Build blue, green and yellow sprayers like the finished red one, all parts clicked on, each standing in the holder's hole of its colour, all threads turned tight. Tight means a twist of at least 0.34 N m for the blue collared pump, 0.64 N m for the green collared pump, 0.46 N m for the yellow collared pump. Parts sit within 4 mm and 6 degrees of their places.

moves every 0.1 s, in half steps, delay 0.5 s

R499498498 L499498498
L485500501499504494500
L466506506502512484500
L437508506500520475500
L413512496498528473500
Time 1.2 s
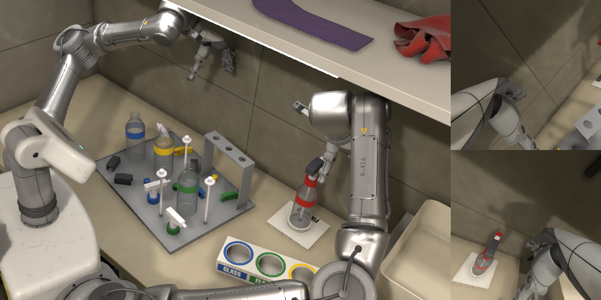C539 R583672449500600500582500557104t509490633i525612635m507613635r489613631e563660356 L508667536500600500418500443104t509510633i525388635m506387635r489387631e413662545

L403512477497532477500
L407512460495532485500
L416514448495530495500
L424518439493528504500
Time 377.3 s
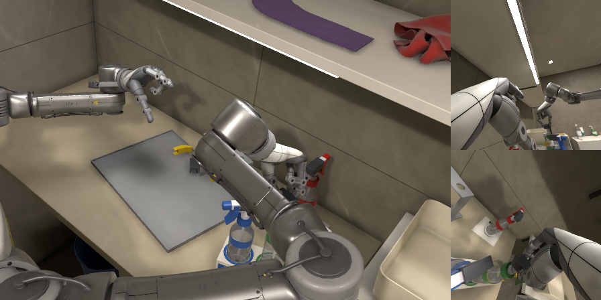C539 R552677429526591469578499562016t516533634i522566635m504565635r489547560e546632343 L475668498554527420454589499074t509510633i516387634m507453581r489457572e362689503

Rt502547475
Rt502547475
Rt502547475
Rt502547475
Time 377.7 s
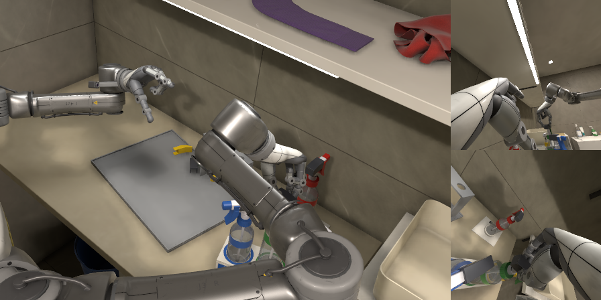C539 R552677429526591469578499562016t516533634i523565635m508566635r489547560e546632343 L475668498554527420454589499074t509510633i516387634m507453581r489457572e362689503

Rt501547475m499477487
Rt501547475
Rt501547475
Rt501547475m501476487
Rt501547475
R499500498502500499500t501547475
R499500498503500497500t501547475m500477487
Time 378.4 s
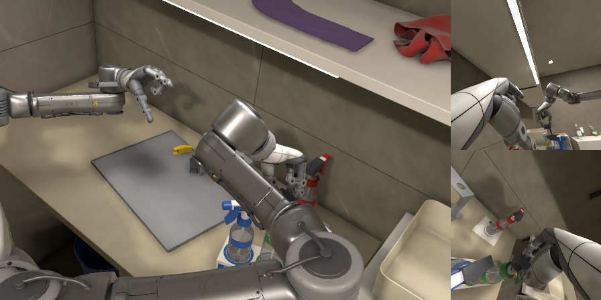C539 R552677429526591469578499562016t516533634i523565635m506565635r489547560e546632343 L475668498554527420454589499074t509510633i516387634m507453581r489457572e362689503

R499498496t501547475
Rt501547475
Rt501547475m498478488
Rt501547475
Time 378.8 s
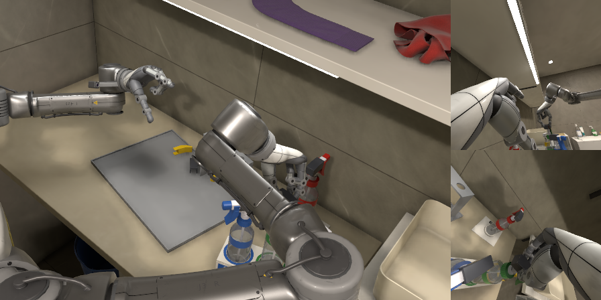C539 R552677429526591469578499562016t516533634i523565635m505565635r489547560e546632343 L475668498554527420454589499074t509510633i516387634m507453581r489457572e362689503

Rt501547475
Rt501547475m499477488
Rt501547475
Rt501547475
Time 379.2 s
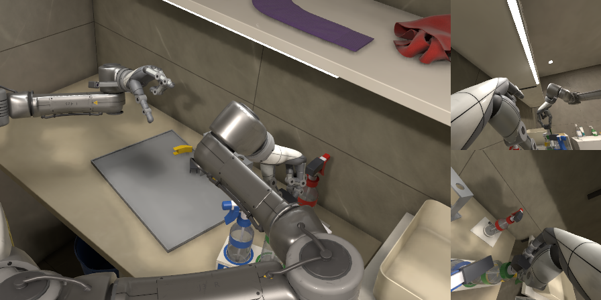C539 R552677429527591470578497562016t516533634i523565635m508565635r489547560e546632342 L475668498554527420454589499074t509510633i516387634m507453581r489457572e362689503

Rt501547475m496478488
R499496498t501547475m495479489
R499498498t501547475m497477488
R499500498t501547475m503476487
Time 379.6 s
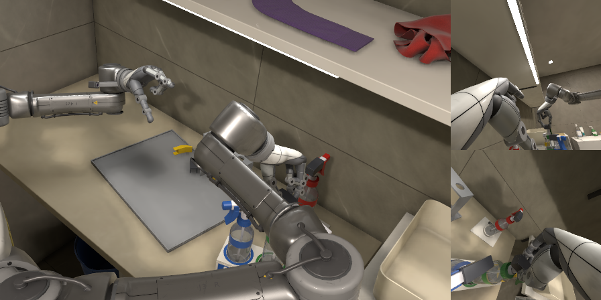C539 R552677429527591470578497562016t516533634i523565635m507565635r489547560e546632342 L475668498554527420454589499074t509510633i516387634m507453581r489457572e362689503

R499504498t501547475m499477488
R499506498t501547475m497478488
R499508496t501547475
R499510496t501547475
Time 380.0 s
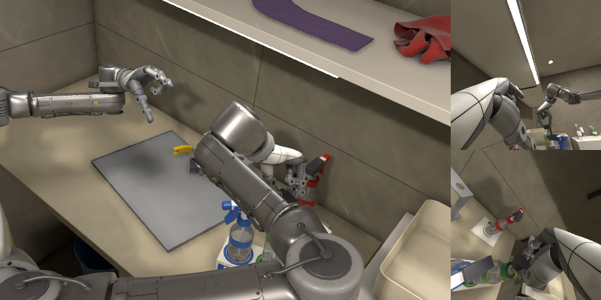C539 R552677429527591470578497562016t516533634i522565635m502565635r489547560e546632342 L475668498554527420454589499074t509510633i516387634m507453581r489457572e362689503

Rt501547475m494479489
R500510498t501547475i498477489
Rt501547475i498476489m496478488
Rt501547475m501475486
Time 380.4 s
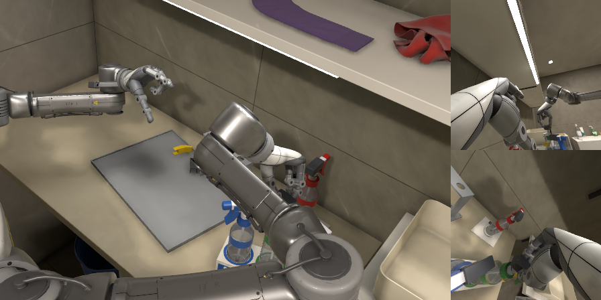C539 R552678429527591470578498562016t516533634i523565635m510565635r489547560e546633342 L475668498554527420454589499074t509510633i516387634m507453581r489457572e362689503

Rt501548475i491479490m500476486
R499502496t502547475i492478490m496478488
R499490496t502547475
R501484496t502548475m498477488
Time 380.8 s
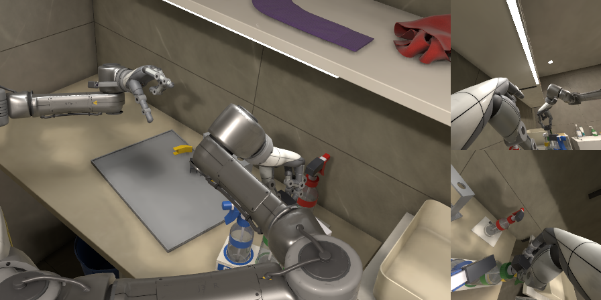C539 R552678429527591470578497562016t516533634i525565635m504566635r489547560e546633342 L475668498554527420454589499074t509510633i516387634m507453581r489457572e362689503

Rt502548475i491477489m502476486
R497492497t503548475 L497496495
R497496497t503548475i490477489m501476487
Rt503548475i489477489m499477488
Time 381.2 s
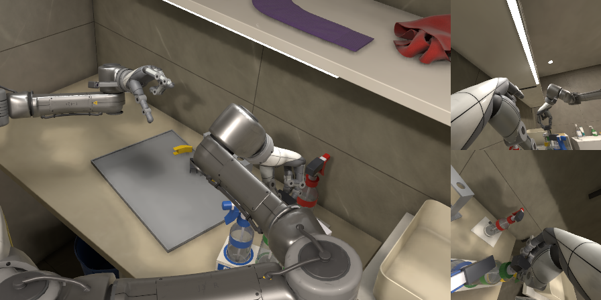C539 R552678429527591470578497562016t516532634i530563635m508566635r489547560e546633343 L475668498554527420454589499074t509510633i516387634m507453581r489457572e362689503

Rt503549475
Rt504549475
Rt504549474m500477487
Rt504548474
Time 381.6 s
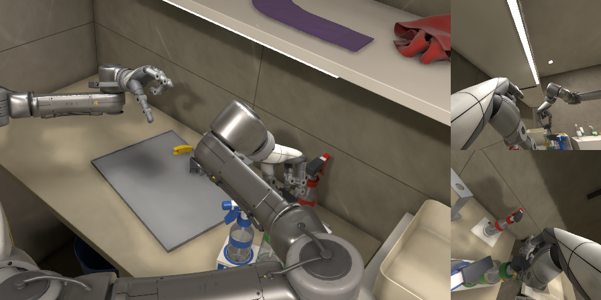C539 R552676429527591470578498562016t515532634i532562635m506566635r489547560e546632342 L475668498554527420454589499074t509510633i516387634m507453581r489457572e362689504

R500500498499500496500t504548474
R500502498494500488500t504548474m499478488
R500502498t504548474
R499500498497500495500t504548474m498479489
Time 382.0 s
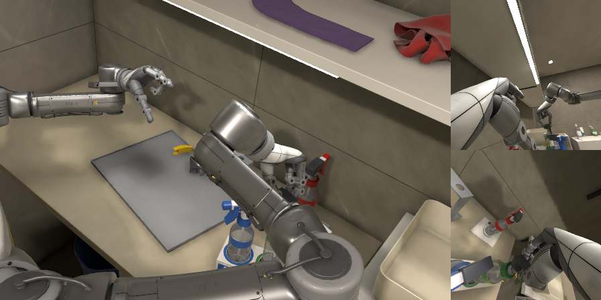C539 R552676429527591470578498562016t516532634i525565635m505565635r489547560e546632342 L475668498554527420454589499074t509510633i516387634m507453581r489457572e362689503

Rt504548474m496480490
Rt504548474m495481490
Rt504548474m496480489
Rt504548474m500477487
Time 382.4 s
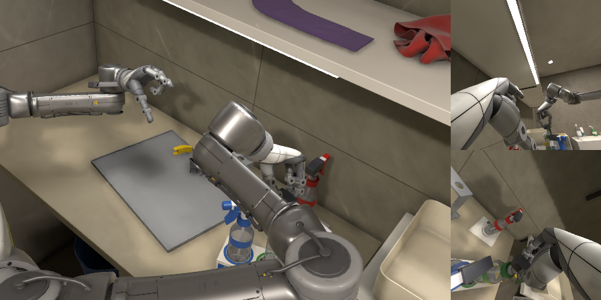C539 R552677429530590468578496562016t516532634i524565635m507565635r489547560e546632344 L475668498554527420454589499074t509510633i516387634m507453581r489457572e362689503

Rt504548475m501476487
Rt504548474m500477487
R499498498501500502500t504548474m497480489
R499496498504502511500t504548474i497475488
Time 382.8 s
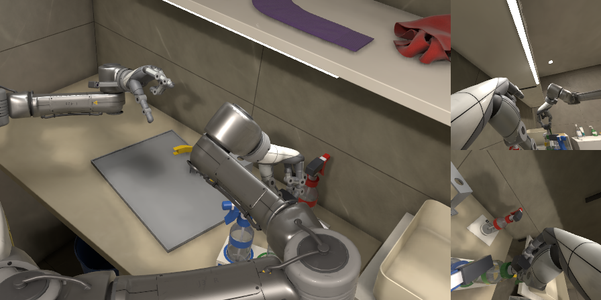C539 R552677429532589467578495562016t516532634i524565636m505565635r489547560e546633345 L475668498554527420454589499074t509510633i516387634m507453581r489457572e362689503

R500496498505502515500t504548474e499494494
R500496498504500511500t504548475m496480490
Rt505548475i494475488
Rt505548474
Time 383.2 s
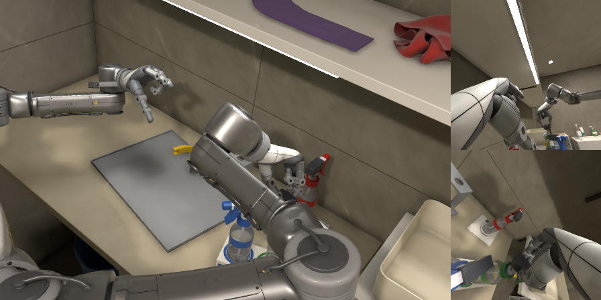C539 R552677429532589467578495562016t516532634i524565635m509565635r489547560e546633345 L475668498554527420454589499074t509510633i516387634m507453581r489457572e362689503

Rt505548474
Rt505548474i498475488
Rt505548474i498475489
Rt506548474
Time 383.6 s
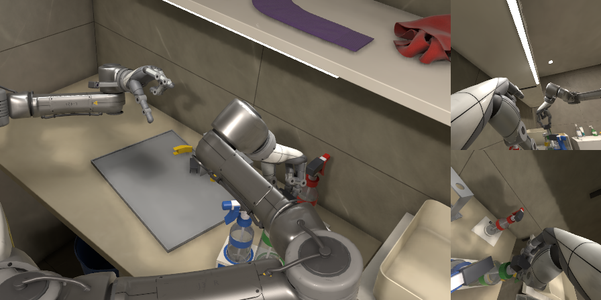C539 R552677429525592469579500562016t516532634i528563635m511566635r489547560e546632343 L475668498554527420454589499074t509510633i516387634m507453581r489457572e362689504

Rt506548474i497475488
R499498496500500498500t506548474i491475487m494479489
R499498494501500496500t506548474
R499498494501500494500t507548474i495475488
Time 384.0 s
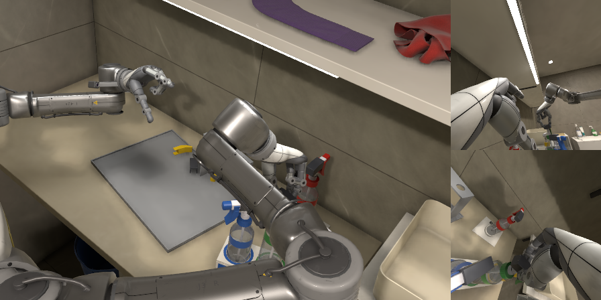C539 R552677429524592469579500562016t516532634i523565635m510565635r489547560e546632343 L475668498554527420454589499074t509510633i516387634m507453581r489457572e362689504

Rt507548474
Rt507548474
Rt508548474m493479489
Rt508548474
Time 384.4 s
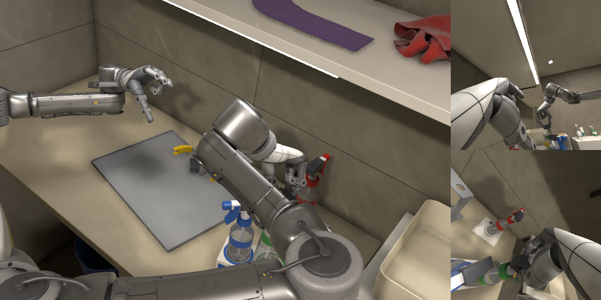C539 R552677429525592469579499562016t516533634i526564635m512566635r489547560e546632343 L475668498554527420454589499074t509510633i516387634m507453581r489457572e362689504

R499498498t508548474m496477488
Rt508548474m505475486
Rt508548474
Rt508548474m499476487
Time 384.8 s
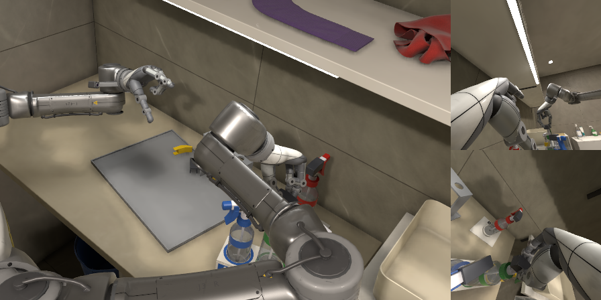C539 R552677428527591469579497562016t516533634i526564635m512566635r489547560e546632342 L475668498554527420454589499074t509510633i516387634m507453581r489457572e362689504

Rt508548474i495474487
Rt508548474
R499500498t508548474
R497502497t508548474i496474488
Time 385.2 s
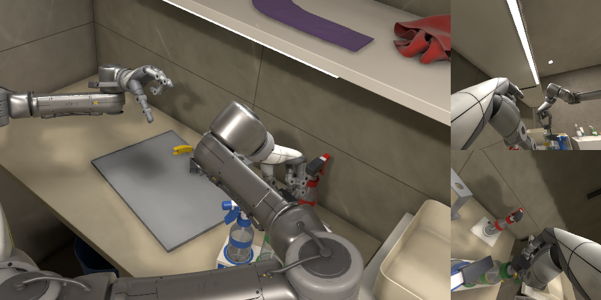C539 R552677429527591469579497562016t516533634i526564635m506566635r489547560e546632342 L475668498554527420454589499074t509510633i516387634m507453581r489457572e362689504

R497506497t508548474
R499508496t508548474
R501510496t508548474i494474487
R501510496t508548474
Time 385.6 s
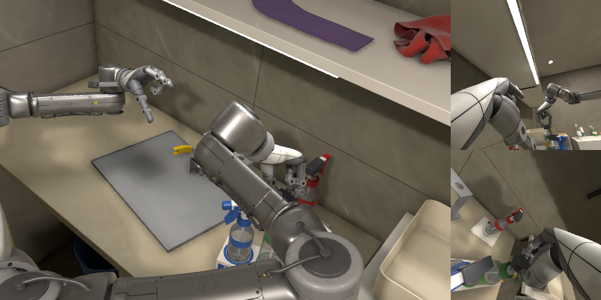C539 R552677429527591469579497562016t516533634i525564635m506566635r489547560e546632342 L475668498554527420454589499074t509510633i516387634m507453581r489457572e362689504

R499510498500500502500t508548474i494474487
Rt508548474
Rt509548474
R501508496t509548474
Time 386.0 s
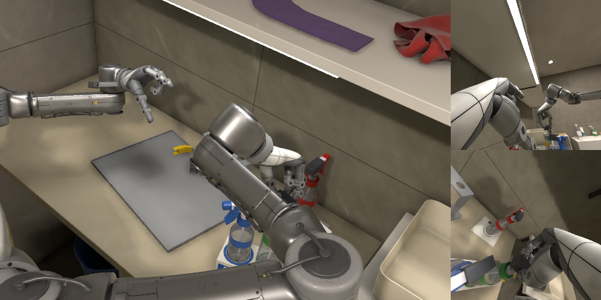C539 R552678429527591470579497562016t516532634i527564635m506566635r489547560e546633343 L475668498554527420454589499074t509510633i516387634m507453581r489457572e362689504

R501504496t509548474i496474488
R501494496t509548474
R499484496t509548474
R499484496t509548474i495474487
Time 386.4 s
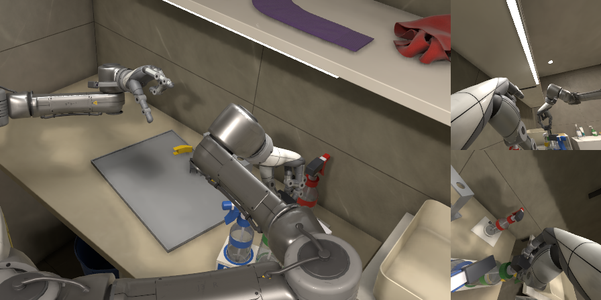C539 R551678429527591470579497562016t516532634i525564635m506566635r489547560e546633343 L475668498554527420454589499074t509510633i516387634m507453581r489457572e362689504

Rt509548474
Rt509548474
Rt509548473
Rt509548474i497474488
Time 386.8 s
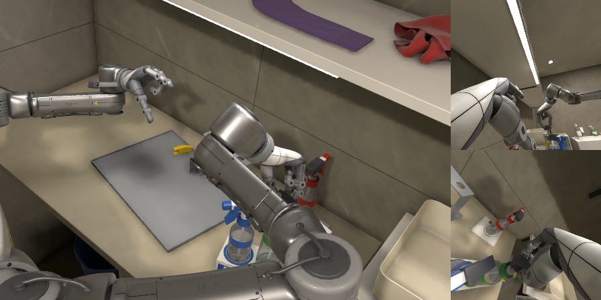C539 R552678429526591469579498562016t516532634i526564635m506566635r489547560e546633343 L475669498554527420454589499074t509510633i516387634m507453581r489457572e362689504

Rt509548474
Rt509548474
Rt509548474i499475489
R499500498500500498500t509548474
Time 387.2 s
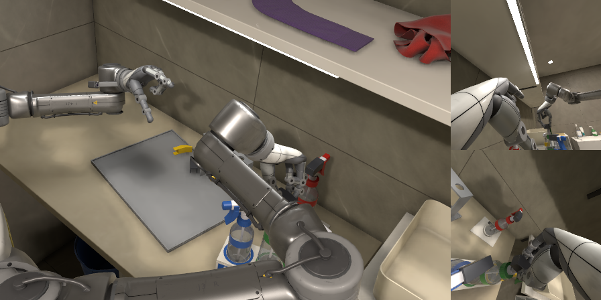C539 R552676428527591469579498562016t516533634i524564635m506566635r489547560e546632342 L475668498554527420454589499074t509510633i516387634m507453581r489457572e362689504

R499502498499500494500t509548474i499474488
R499500498499500494500t509548473i497473487m499477487
Rt509548474
Rt509548474i499475489
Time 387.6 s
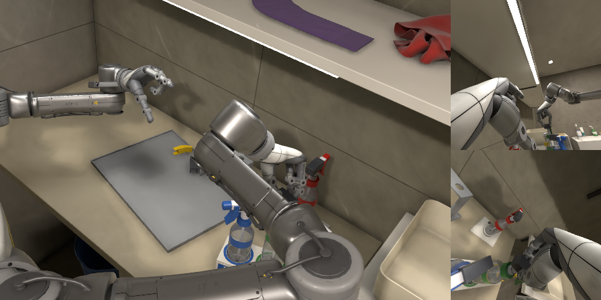C539 R552676428527591469579498562016t516533634i522565635m506565635r489547560e546632342 L475668498554527420454589499074t509510633i516387634m507453581r489457572e362689504

Rt509548474
Rt509548474i498474488
Rt509548474i496473487
Rt509548474m499477488
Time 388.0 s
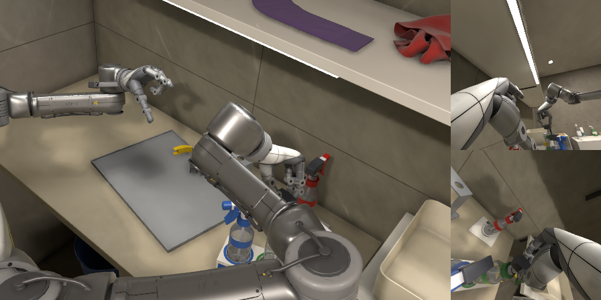C539 R552677429530590469579495562016t516533634i522565635m506565635r489547560e546632343 L475668498554527420454589499074t509510633i516387634m507453581r489457572e362689504

Rt509548474
Rt509548474
R500500498501500502500t509548474m500477487
Rt509548474m500476487
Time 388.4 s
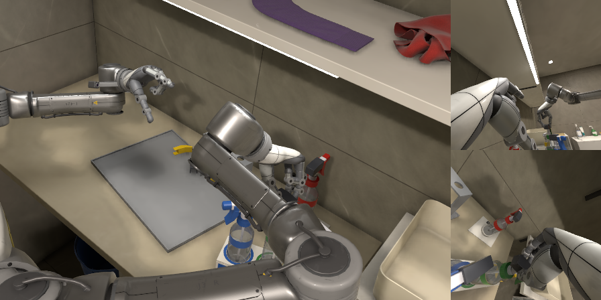C539 R552677429530590469579495562016t516533634i526564635m507565635r489547560e546632343 L475668498554527420454589499074t509510633i516387634m507453581r489457572e362689504

Rt509548474m500477487
Rt509548474
Rt509548474m498478488
Rt509548474m499477487
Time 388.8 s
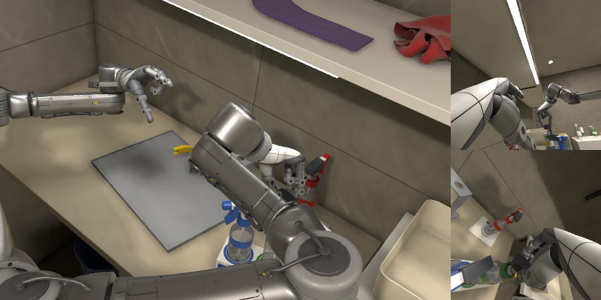C539 R552677429529590469579495562016t516533634i525565636m505565635r489547560e546632343 L475668498554527420454589499074t509510633i516387634m507453581r489457572e362689504

Rt509548474m498478488
Rt509548474m496480490
Rt509548474m497478489
hold
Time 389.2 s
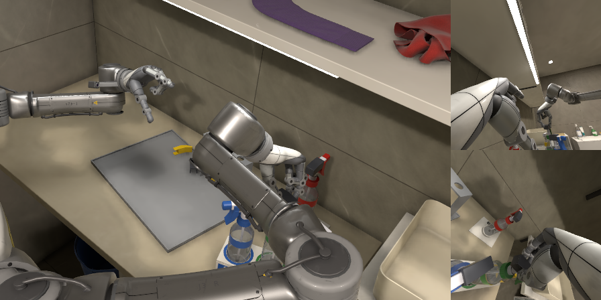C539 R552677429529591470579496562016t516533634i525565635m506565635r489547560e546632343 L475668498554527420454589499074t509510633i516387634m507453581r489457572e362689504

R499498496m496479489
R499496496500500498500t510548474m494481490
R499496496499500496500
hold
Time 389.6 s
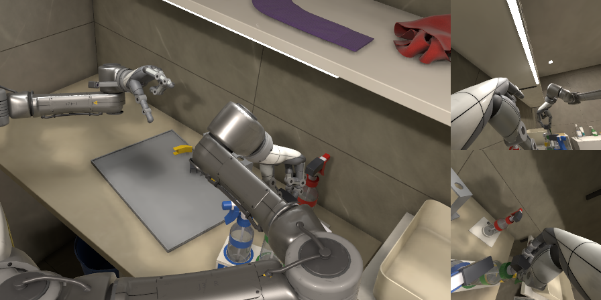C539 R552677429529591470579496562016t516533634i525564635m509566635r489547560e546632343 L475668498554527420454589499074t509510633i516387634m507453581r489457572e362689504

Rm496478488
hold
R499498496
hold
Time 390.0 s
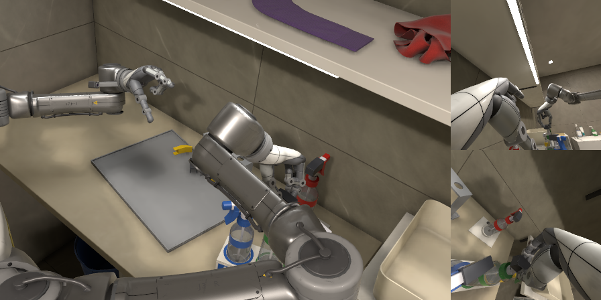C539 R552677429529591470579495562016t516533634i526564635m511566635r489547560e546632343 L475668498554527420454589499074t509510633i516387634m507453581r489457572e362689504

hold
hold
R499498498502500500500
R500498498501500502500t511549473
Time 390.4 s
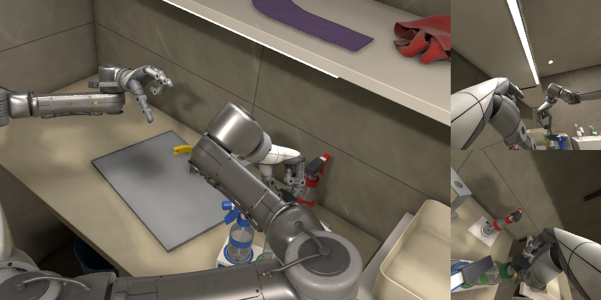C539 R552677428530590469579495562016t516533634i525564635m509566635r489547560e546632343 L475668498554527420454589499074t509510633i516387634m507453581r489457572e362689504

R501500496
R499502496
R499504498
R499508498t512548473
R499510498t512548473
R499508498t512548473
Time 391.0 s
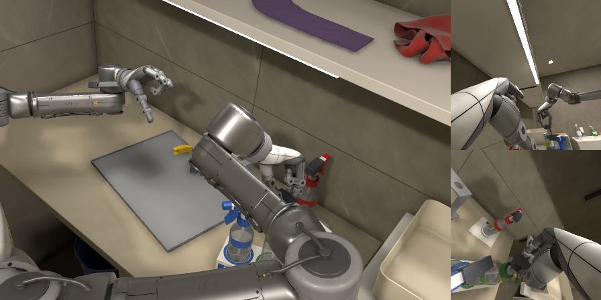C539 R552677428529591470579495562016t516533634i525564635m509566635r489547560e546632343 L475668498554527420454589499074t509510633i516387634m507453581r489457572e362689504

R499504498t512549473
Rt512548473
Rt512548473
Rt512548473
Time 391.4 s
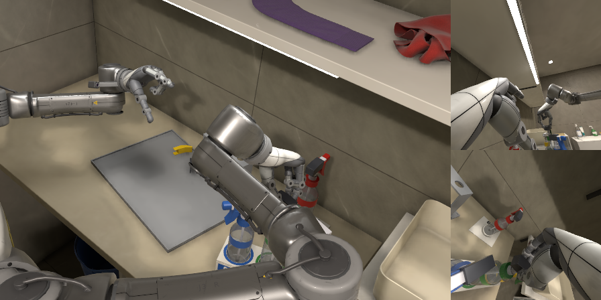C539 R552679428529591470579495562016t516533634i525564635m509566635r489547560e546633343 L475668498554527420454589499074t509510633i516387634m507453581r489457572e362689504

Rt512548473
Rt513548473
R501502496t513548473
R501512496t513548473
R499522498t513548473
R499528498t513548473
R499530498t513548473
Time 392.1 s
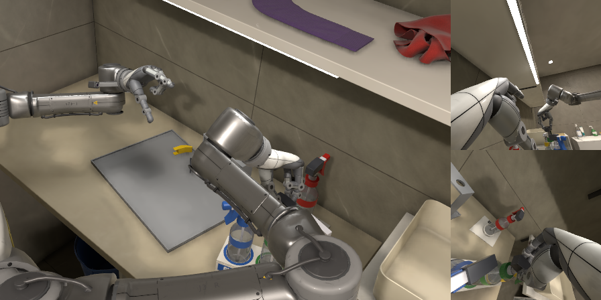C539 R552680428529591470579495562016t516533634i525564635m509566635r489547560e546634343 L475668498554527420454589499074t509510633i516387634m507453581r489457572e362689504

R499524498t513548473
R499516498t513548473
Rt513548473
Rt514548473
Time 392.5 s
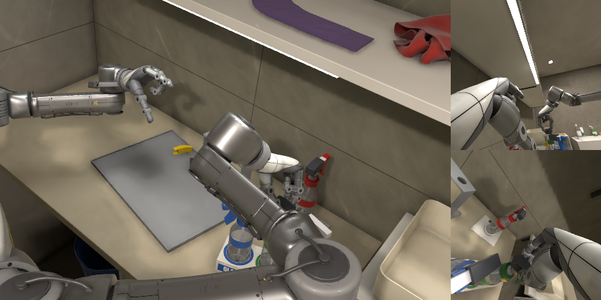C539 R552683428529591470579495562016t516533634i525564635m509566635r489547560e546636343 L475668498554527420454589499074t509510633i516387634m507453581r489457572e362689504

R501500496t514548473m496478488
Rt514548473
Rt514549473
Rt514549473m494479489
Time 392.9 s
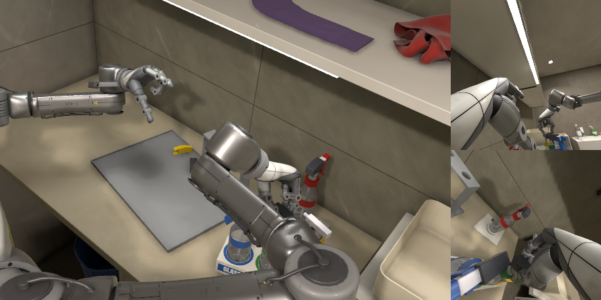C539 R552688429529591470579495562016t516533634i525564635m509566635r489547560e547639343 L475668498554527420454589499074t509510633i516387634m507453581r489457572e362689504

R499496498t514545476i496476488m494481490e499494504
R499486498502500500500t514542480i496478490m494483492e500490500
R501476496t514539482i497479491m494484492e500486500 Le509506498
R499474496t514538483i499481492
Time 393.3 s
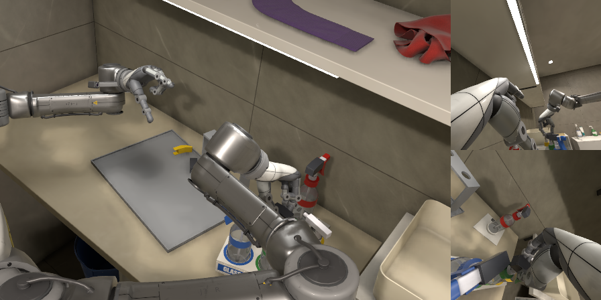C539 R552688428529591470579495562016t516533634i525564635m512565635r489547560e547639343 L475668498554527420454589499074t509510633i516387634m507453581r489457572e362689504

R499480498500500498500t514536484m498483492
R499488498t515535485i497480492
Rt515535485i497480492m499484492
Rt515534485i497481492
Rt515534485
